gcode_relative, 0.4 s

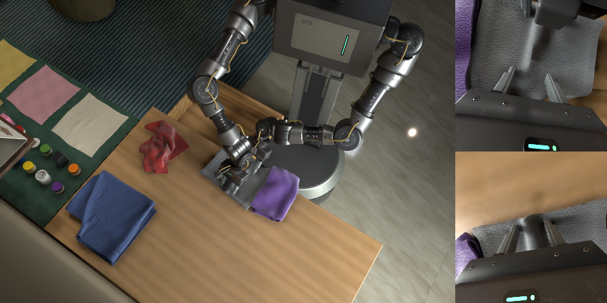R 567 -182 820, 33 -11 -94, -32 -95 0, 52. L 445 -141 821, 51 -17 -84, -32 -95 0, 59. Base. Camera 1184 118 2482, -41 -20 -89, -38 92 -3

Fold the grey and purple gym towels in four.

T1 G91 G1 X2.3 Y7.9 Z0.0 A0.3 B0.0 C0.0 S31.7
T2 G91 G1 X2.7 Y7.6 Z-0.2 A0.0 B-0.1 C-0.1 S39.4
